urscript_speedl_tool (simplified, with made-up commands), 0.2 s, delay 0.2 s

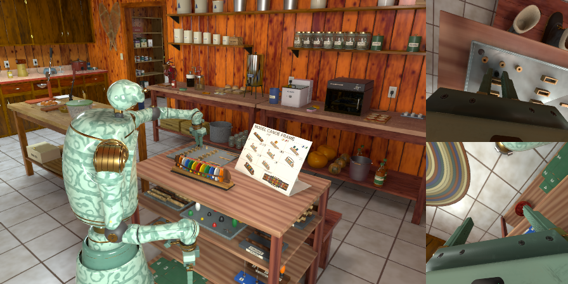R -97 951 1052, 0 100 0, -15 0 99, 110. L -89 727 1998, 10 99 14, 81 0 -59, 20. Base. Camera 1569, 0 34 94, 100 0 0

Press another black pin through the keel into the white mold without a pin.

right: speedl(in_tool([0.000, 0.000, 0.000, 0.00, 0.00, 0.00]), a=5)
right: rq_move(0)
left: speedl(in_tool([0.000, 0.000, 0.000, 0.00, 0.00, 0.00]), a=5)
left: rq_move(208)
set_base([0.000, 0.000, 0.00])
